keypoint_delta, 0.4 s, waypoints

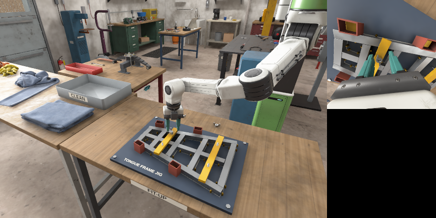R 43 575 799, 0 100 0, 100 0 9, 42. Base. Camera 658, -1 50 87, 100 1 0

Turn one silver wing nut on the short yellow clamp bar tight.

R528500511502501496501500503 B500500500
